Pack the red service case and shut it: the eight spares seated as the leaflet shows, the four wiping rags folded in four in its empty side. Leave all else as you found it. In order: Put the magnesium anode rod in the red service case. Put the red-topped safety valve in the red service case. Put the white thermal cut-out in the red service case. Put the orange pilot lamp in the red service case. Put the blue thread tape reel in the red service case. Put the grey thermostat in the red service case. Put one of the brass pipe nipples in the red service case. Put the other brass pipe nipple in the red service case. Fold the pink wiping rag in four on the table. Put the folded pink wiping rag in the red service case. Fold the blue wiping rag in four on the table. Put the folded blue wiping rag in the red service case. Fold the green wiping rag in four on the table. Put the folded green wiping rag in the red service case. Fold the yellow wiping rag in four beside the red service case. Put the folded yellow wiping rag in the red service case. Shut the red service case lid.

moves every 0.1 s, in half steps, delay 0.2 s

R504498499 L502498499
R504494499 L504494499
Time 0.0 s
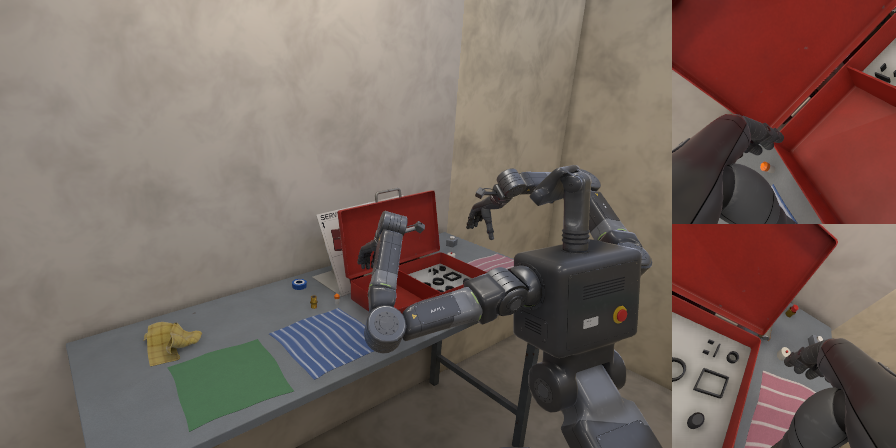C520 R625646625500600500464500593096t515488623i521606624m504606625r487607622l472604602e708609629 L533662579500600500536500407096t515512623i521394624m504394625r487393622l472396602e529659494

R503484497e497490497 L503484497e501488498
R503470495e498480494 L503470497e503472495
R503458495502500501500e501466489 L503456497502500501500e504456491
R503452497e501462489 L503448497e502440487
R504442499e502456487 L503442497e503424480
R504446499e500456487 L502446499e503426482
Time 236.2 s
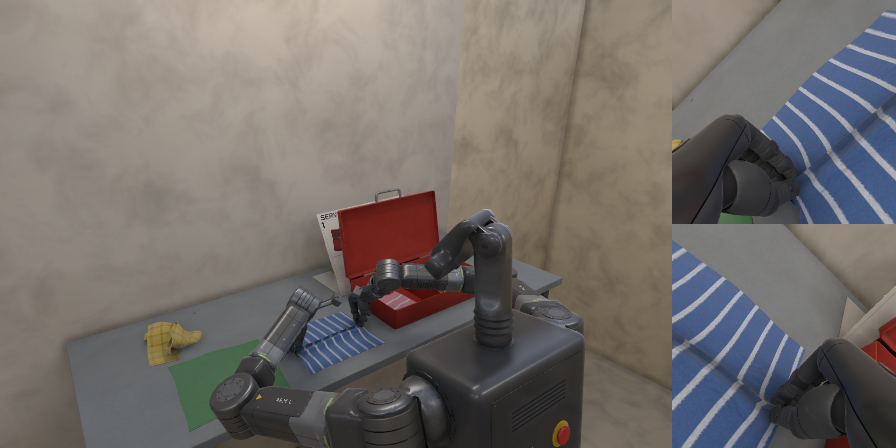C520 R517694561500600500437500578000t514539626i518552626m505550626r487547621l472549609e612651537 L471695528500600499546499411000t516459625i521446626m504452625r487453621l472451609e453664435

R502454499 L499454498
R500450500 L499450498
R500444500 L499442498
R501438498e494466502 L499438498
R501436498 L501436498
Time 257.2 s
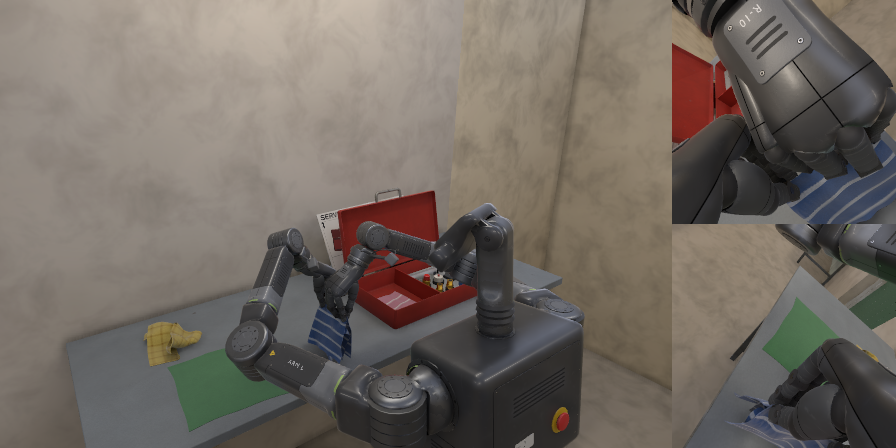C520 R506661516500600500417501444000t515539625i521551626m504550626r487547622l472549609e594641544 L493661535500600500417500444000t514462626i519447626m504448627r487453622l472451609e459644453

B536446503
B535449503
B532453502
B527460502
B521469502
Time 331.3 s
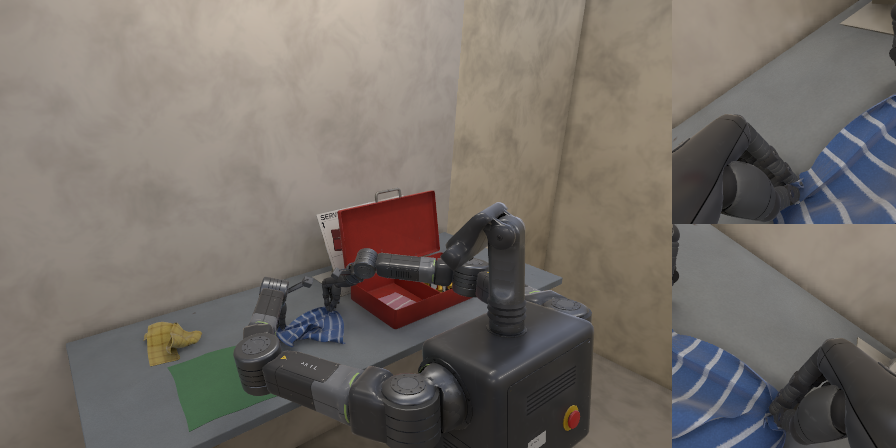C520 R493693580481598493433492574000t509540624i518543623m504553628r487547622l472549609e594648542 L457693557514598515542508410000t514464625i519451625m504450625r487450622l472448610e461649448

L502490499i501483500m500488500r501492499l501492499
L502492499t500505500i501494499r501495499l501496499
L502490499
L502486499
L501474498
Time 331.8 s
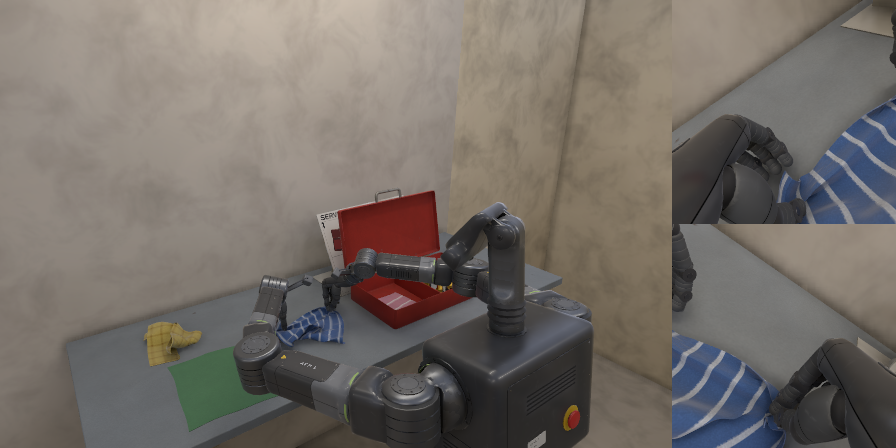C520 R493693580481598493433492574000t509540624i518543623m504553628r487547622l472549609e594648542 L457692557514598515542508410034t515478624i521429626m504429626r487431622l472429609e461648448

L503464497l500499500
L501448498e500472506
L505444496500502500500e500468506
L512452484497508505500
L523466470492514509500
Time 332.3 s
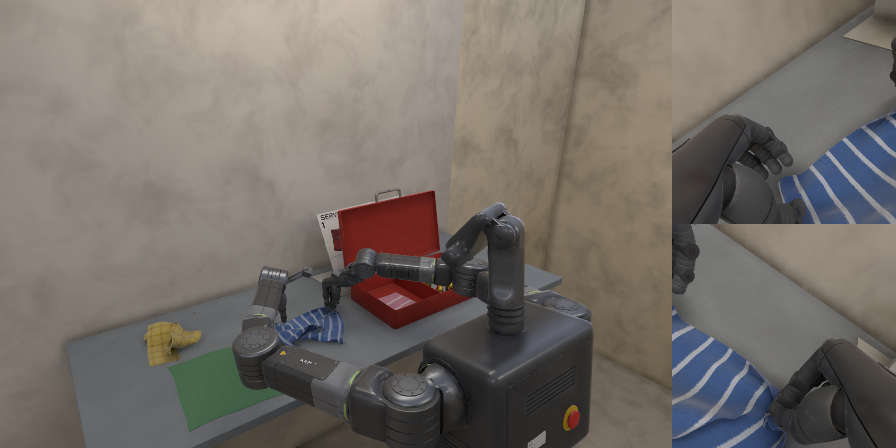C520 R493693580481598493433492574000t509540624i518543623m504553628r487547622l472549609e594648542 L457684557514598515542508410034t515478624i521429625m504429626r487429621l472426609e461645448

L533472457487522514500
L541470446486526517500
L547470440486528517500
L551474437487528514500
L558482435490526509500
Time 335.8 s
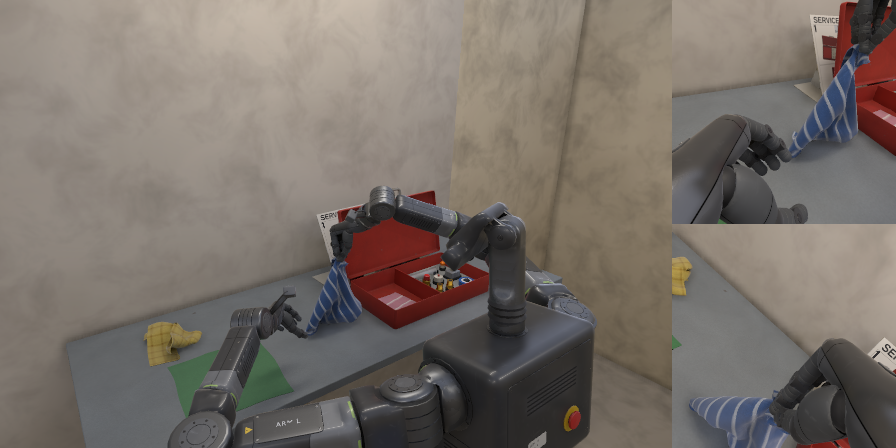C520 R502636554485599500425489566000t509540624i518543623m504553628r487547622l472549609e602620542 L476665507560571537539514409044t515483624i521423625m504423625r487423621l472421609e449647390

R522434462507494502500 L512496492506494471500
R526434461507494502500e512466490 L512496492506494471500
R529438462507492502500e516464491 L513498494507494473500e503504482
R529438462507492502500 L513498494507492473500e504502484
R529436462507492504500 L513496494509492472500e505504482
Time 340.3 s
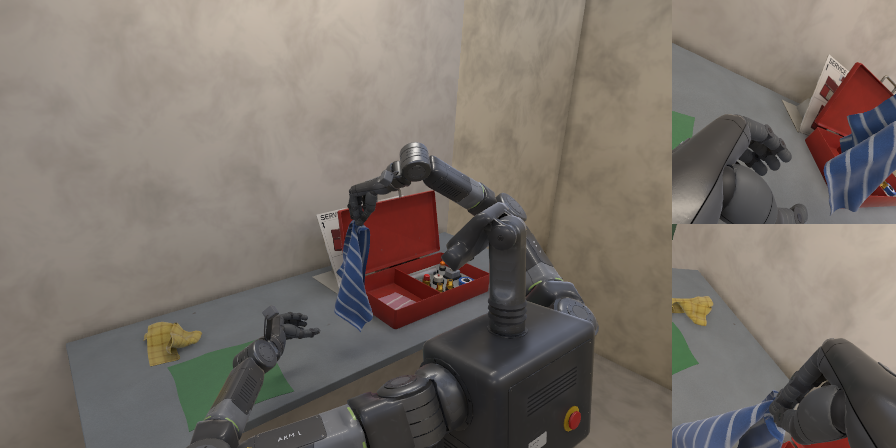C520 R514603534481598510418478553000t509540624i518543623m504553628r487547622l472549609e609602536 L482662504580526553555500417044t515483624i521423625m504423625r487423621l472421609e452651380

hold
hold
hold
hold
hold
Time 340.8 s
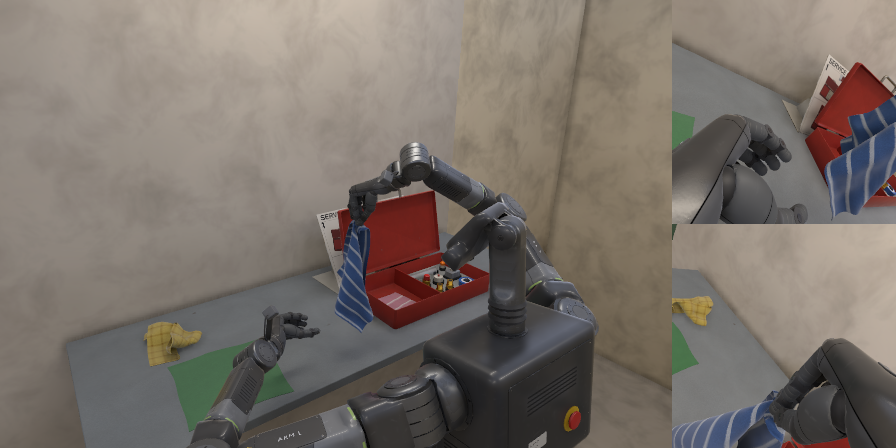C520 R514603534481598510418478553000t509540624i518543623m504553628r487547622l472549609e609602536 L482662504580526553555500417044t515483624i521423625m504423625r487423621l472421609e452651380

hold
hold
hold
hold
hold
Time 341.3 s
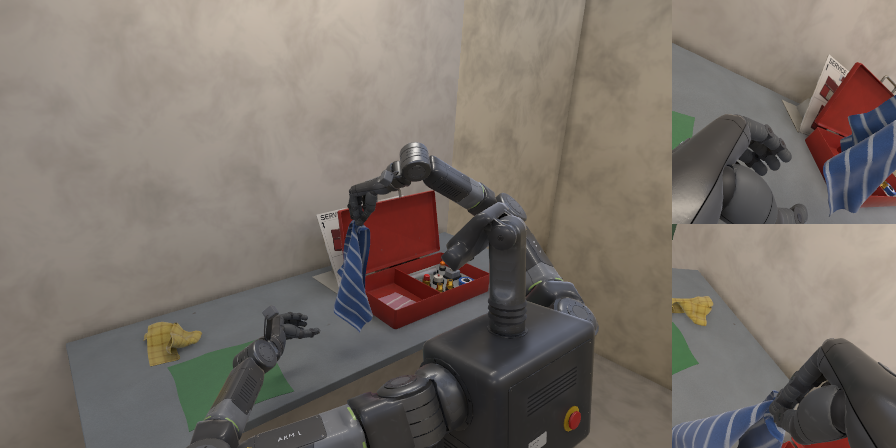C520 R514603534481598510418478553000t509540624i518543623m504553628r487547622l472549609e609602536 L482662504580526553555500417044t515483624i521423625m504423625r487423621l472421609e452651380

hold
hold
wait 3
R504500499501492502500 L502496501
R504504499501484502500 L503496503
R504506501500474500500 L502494508
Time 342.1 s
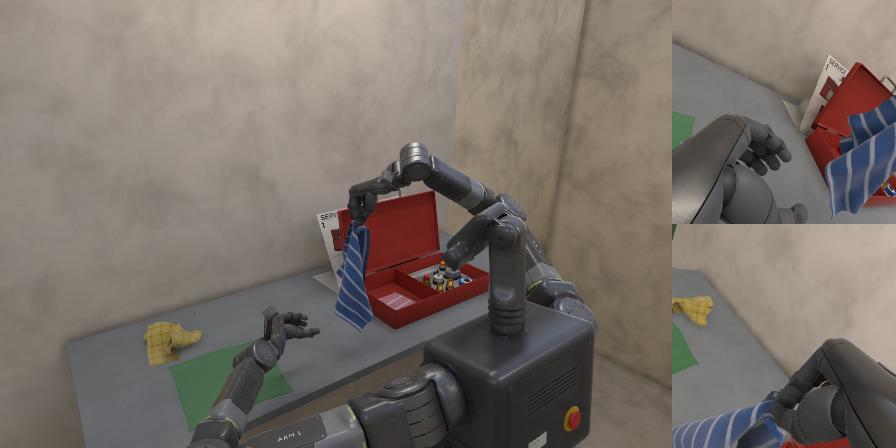C520 R514603534481598510418478553000t509540624i518543623m504553628r487547622l472549609e609602536 L482662504580526553555500417044t515483624i521423625m504423625r487423621l472421609e452651380

R505506503500470500500 L502492508
R505508503500466500500 L500490508
R502508501500466500500 L500490508
R502508499500464500500 L500490508
R502508499498466501500 L500492508
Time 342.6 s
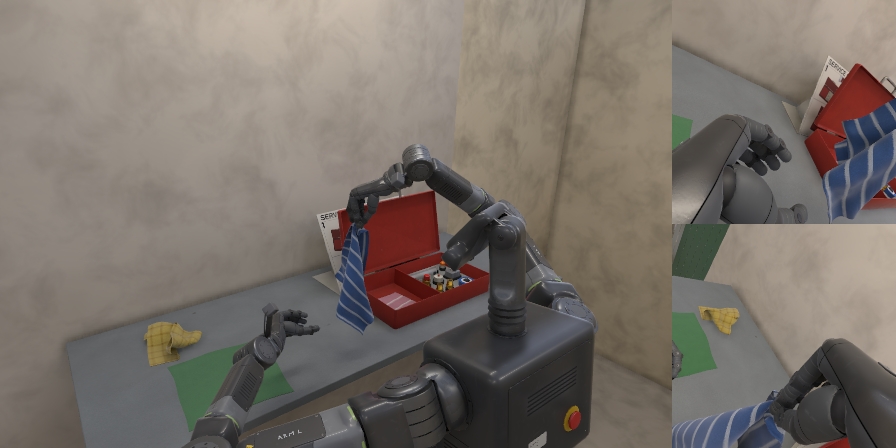C520 R514605534479598507409478534000t509540624i518543623m504553628r487547622l472549609e610607539 L482661505580526553555500417044t515483624i521423625m504423625r487423621l472421609e451651381

R504508501500466500500 L500492508
R504508501501466502500 L502492508
R504510501501464502500e493520504 L502490508
R502508501498466501500 L502492508
R502508501500466500500 L500492508
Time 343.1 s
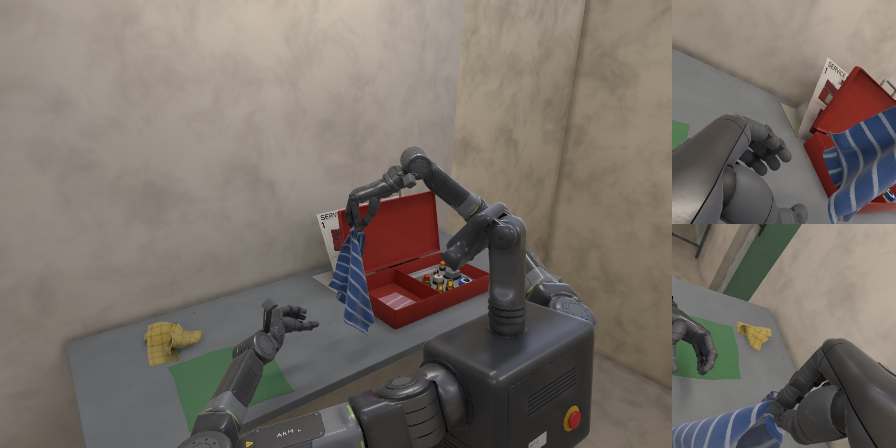C520 R514608534478597500403478503000t509540624i518543623m504553628r487547622l472549609e609614542 L481660508580526553555500417044t515483624i521423625m504423625r487423621l472421609e451651384

R502508499500466500500 L500492506
R504508499500466500500 L500490506
R504508499500466500500 L500490508
R504508499500466500500 L500492508
R502510501500466500500 L502492508
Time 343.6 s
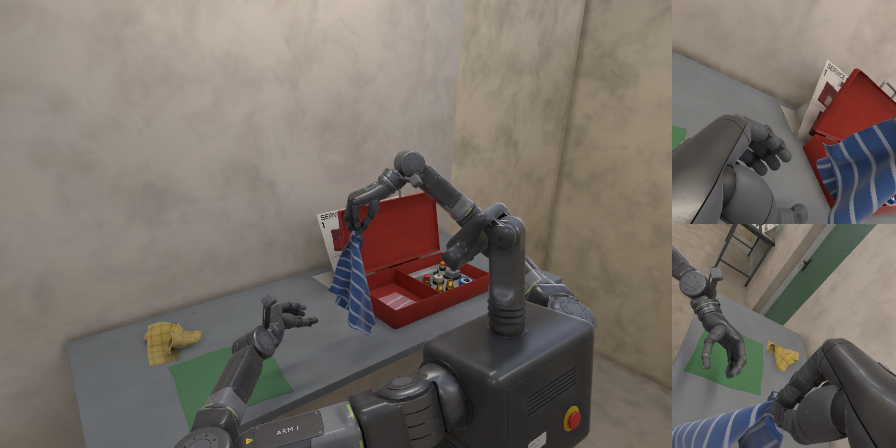C520 R514610534479597493406478474000t509540624i518543623m504553628r487547622l472549609e606618542 L481658510580526553555500417044t515483624i521423625m504423625r487423621l472421609e450651386

R502508501500464500500 L502492508
R502508499500466500500 L502490508
R502506499500474500500 L500492506
R504504499500482500500
R504500499500490500500 L502496501
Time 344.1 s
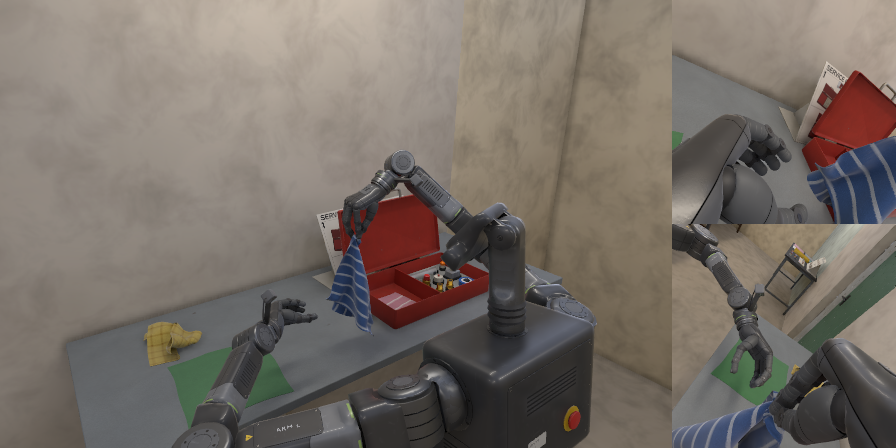C520 R514612534481597488416478450000t509540624i518543623m504553628r487547622l472549609e599621541 L480657512580526553555500417044t515483624i521423625m504423625r487423621l472421609e450651388

hold
hold
R504498499500500500500
hold
hold
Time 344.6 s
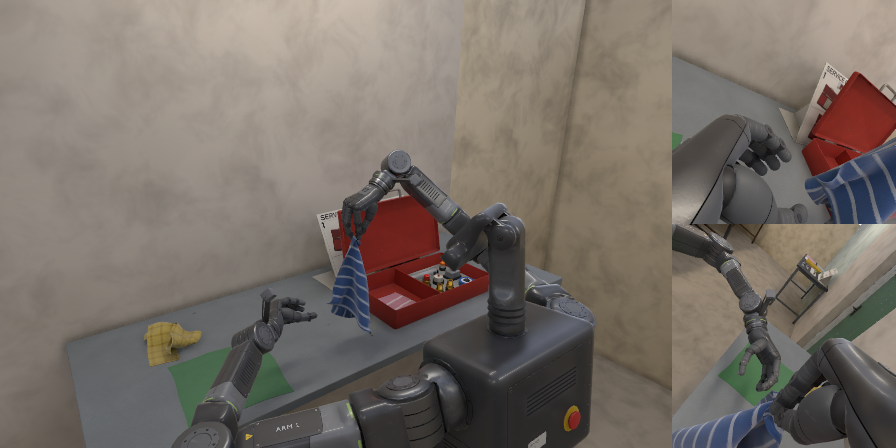C520 R514613534483597486421478443000t509540624i518543623m504553628r487547622l472549609e596621540 L480656512580526553555500417044t515483624i521423625m504423625r487423621l472421609e450651388

hold
hold
hold
hold
hold
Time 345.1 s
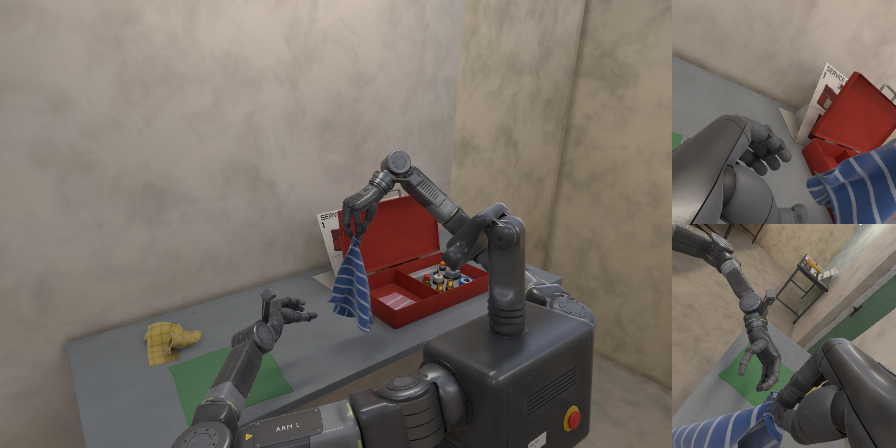C520 R514613534483597486421478443000t509540624i518543623m504553628r487547622l472549609e596621540 L480656512580526553555500417044t515483624i521423625m504423625r487423621l472421609e450651388

hold
hold
hold
hold
hold
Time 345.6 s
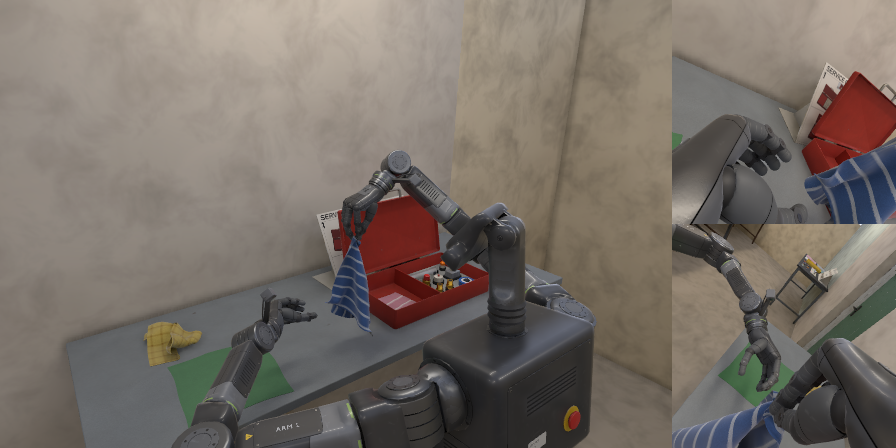C520 R514613534483597486421478443000t509540624i518543623m504553628r487547622l472549609e596621540 L480656512580526553555500417044t515483624i521423625m504423625r487423621l472421609e450651388

hold
hold
hold
hold
hold
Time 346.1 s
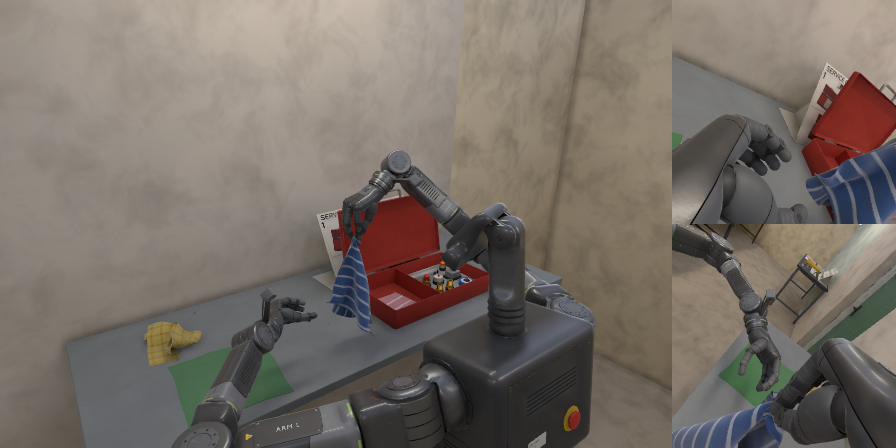C520 R514613534483597486421478443000t509540624i518543623m504553628r487547622l472549609e596621540 L480656512580526553555500417044t515483624i521423625m504423625r487423621l472421609e450651388

hold
hold
hold
hold
hold
hold
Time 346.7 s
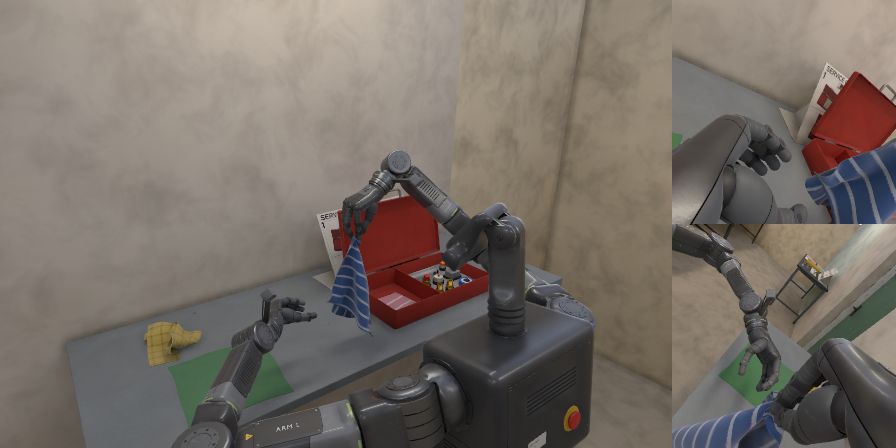C520 R514613534483597486421478443000t509540624i518543623m504553628r487547622l472549609e596621540 L480656512580526553555500417044t515483624i521423625m504423625r487423621l472421609e450651388

hold
hold
L508494506
L514492513
L523488520501502502500
L526488524e494486531
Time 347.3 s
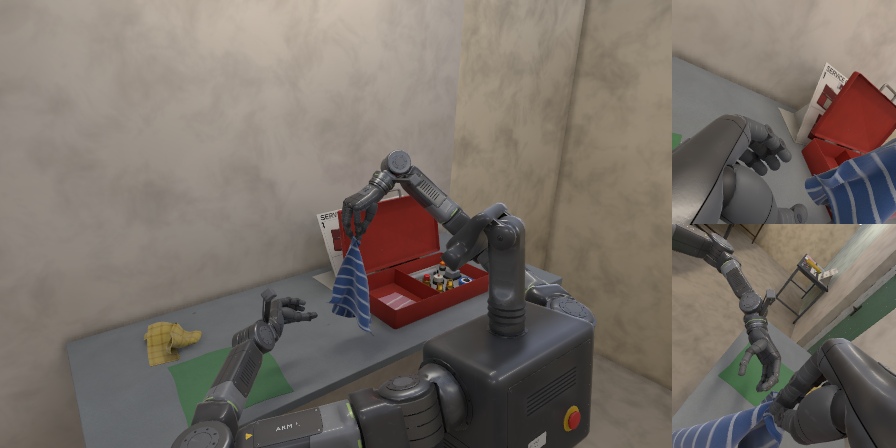C520 R514613534483597486421478443000t509540624i518543623m504553628r487547622l472549609e596621540 L480656513580526553555500417044t515483624i521423625m504423625r487423621l472421609e450651389

L527486528
L527488528
L528490525
L530494523
L531498522
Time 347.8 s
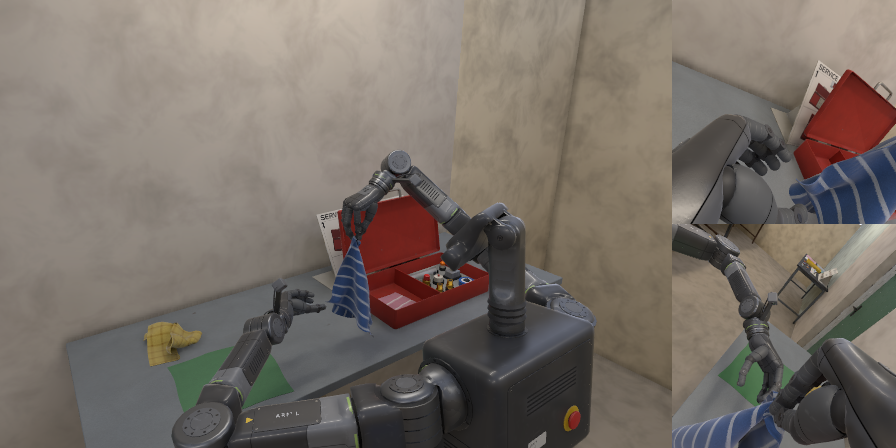C520 R514613534483597486421478443000t509540624i518543623m504553628r487547622l472549609e596621540 L486654520581527553555500416044t515483624i521423625m504423625r487423621l472421609e448648396

L533504522
L535506521
L535506519
L527504515
L520502511
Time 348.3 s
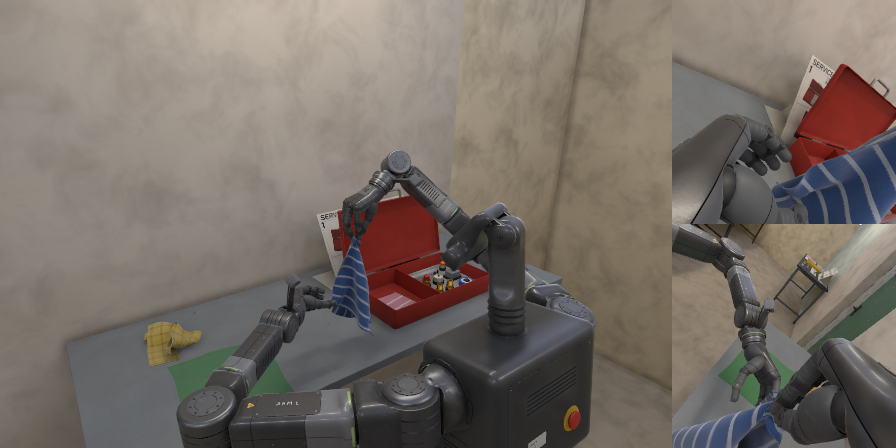C520 R514613534483597486421478443000t509540624i518543623m504553628r487547622l472549609e596621540 L494654525581527553555501416044t515483624i521423625m504423625r487423621l472421609e448645403

hold
hold
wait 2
L506500505
L510500507
L514502511
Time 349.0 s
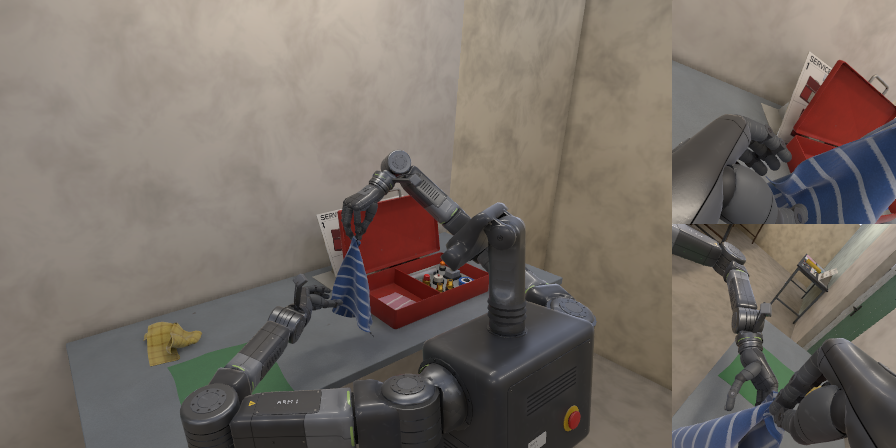C520 R514613534483597486421478443000t509540624i518543623m504553628r487547622l472549609e596621540 L497655527581527553555501416044t515483624i521423625m504423625r487423621l472421609e448647406

L512500511
hold
hold
hold
hold
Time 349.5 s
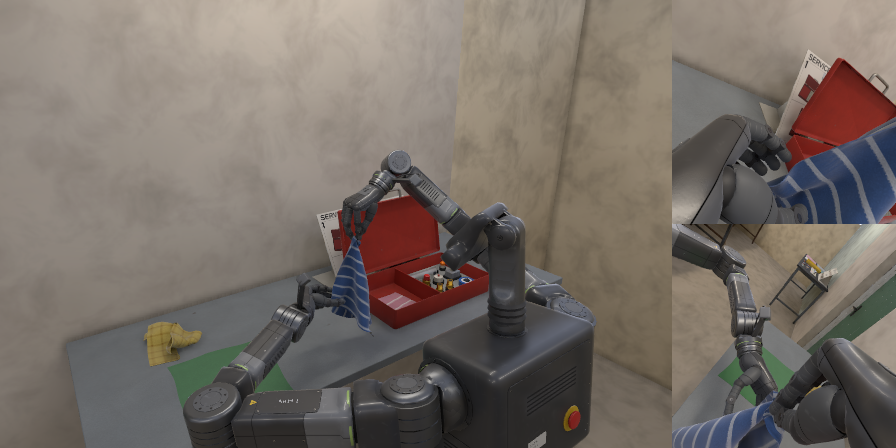C520 R514613534483597486421478443000t509540624i518543623m504553628r487547622l472549609e596621540 L498656529581527553555500416044t515483624i521423625m504423625r487423621l472421609e448649409

hold
Lt500497500i500502500m500503500r500502500l500503500
Lt500495500i500504500m500505500r500505500l500506500
Li500504500m500505500
Lt500496500i500504500m500505500r500505500l500506500
Lt500496500i500504500m500505500r500504500l501506500
Li500504500m500505500r500504500l501505500
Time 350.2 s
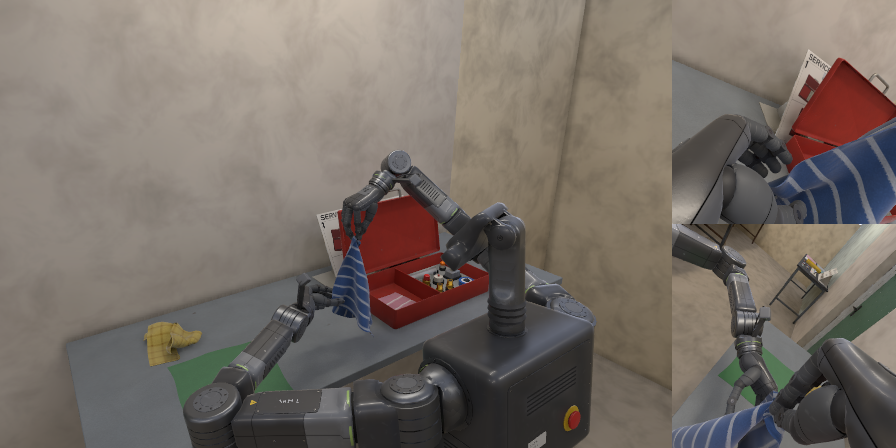C520 R514613534483597486421478443000t509540624i518543623m504553628r487547622l472549609e596621540 L498656529581527553555500416038t515480624i521426625m504427625r487426621l472425609e448649409

Lt500496500i500504500m500505500r500504500l500505500
Lt500496500i500504500m500505500r500504500l500505500
Lt500496500i500504500m500505500r500504500l500505500
Lt500496500i500504500m500505500r500504500l500505500
Lt500496500i500504500m500506500r500504500l500505500
